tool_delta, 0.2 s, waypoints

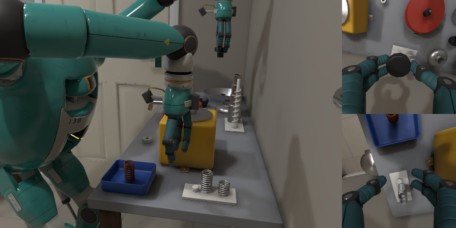R 16 265 557, -1 100 0, 33 1 94, 44, tips 0 -31 145, 12 30 147, -12 30 147. L 175 65 963, 0 100 0, -1 0 100, 34, tips 0 26 145, 12 -25 146, -12 -25 146. Camera 368, 0 31 95, 100 -1 0

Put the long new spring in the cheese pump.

R456503500501499484501t500500500i500500500m500500500 L500500500500500500485t500477492i500518495m500519494
